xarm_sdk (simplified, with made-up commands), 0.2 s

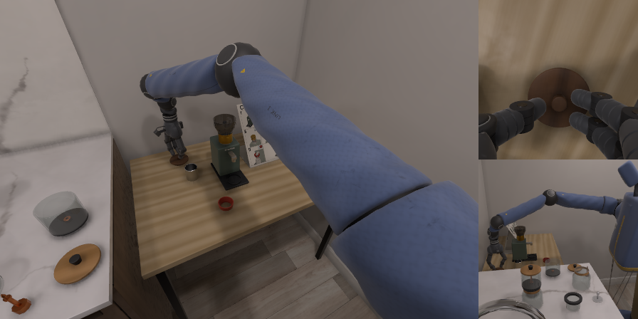R 1013 16 50, 0 0 -100, 91 42 0, 29, tips 0 -26 176, 15 25 178, -15 25 178. Base. Head -17 37. Camera 141 -28 634, 76 -24 -61, -30 -96 0
arm.set_servo_cartesian([1012.6, 15.8, 49.8, 180.0, -0.3, 114.9])
arm.set_gripper_position(160)
arm.move_thumb(0.0, -26.2, 176.2)
arm.move_index(15.2, 24.7, 178.2)
arm.move_middle(-15.2, 25.1, 178.1)
base.move(0.0, 0.0, 0.0)
head.move(-17.2, 37.0)

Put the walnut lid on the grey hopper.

arm.set_servo_cartesian([1011.9, 14.8, 35.3, 180.0, -0.3, 114.9])
arm.move_thumb(0.0, -26.3, 176.1)
arm.move_index(15.2, 24.4, 178.1)
arm.move_middle(-15.2, 25.0, 178.0)
head.move(-17.1, 37.0)
